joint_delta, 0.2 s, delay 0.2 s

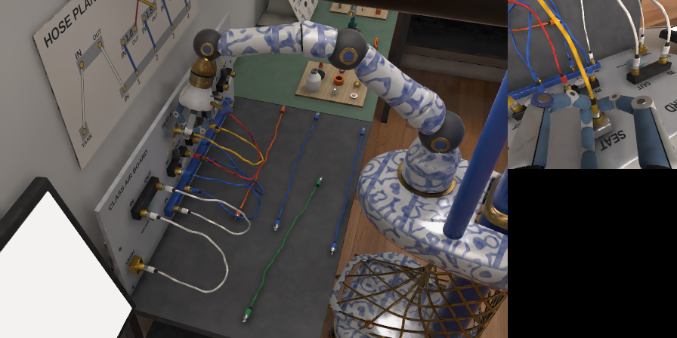R joints -15 46 19 51 2 70 -32, 623 324 1093, 10 34 -93, 50 80 34, 7, tips 0 -11 131, 7 12 132, -10 -4 130. Torso joints 551. Base. Camera -55 1099 2029, 36 -59 -72, -86 -52 -1

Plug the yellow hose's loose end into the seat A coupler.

R502491501514501495501504t500497500i502500500m499501500
